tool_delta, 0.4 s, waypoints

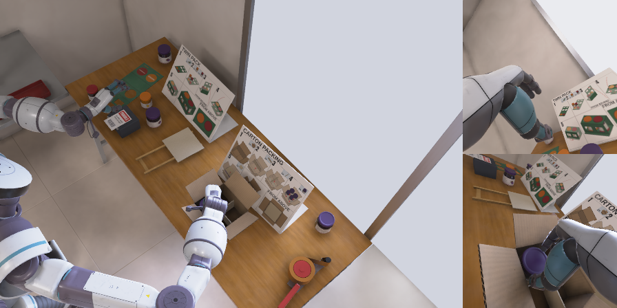R -14 1717 828, -5 100 1, 11 -1 99, 39, tips 22 18 153, 22 99 155, 8 56 79. L -420 1530 1260, 51 58 64, -37 81 -45, 82, tips 22 -6 153, 30 -109 154, 6 -109 154. Base. Camera 1828, 4 84 54, 100 -5 0

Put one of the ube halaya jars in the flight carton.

R500500510500500500484t503535492i505465492m500500500 L499500499500500500501t499500500i500500500m500500500 B500500500
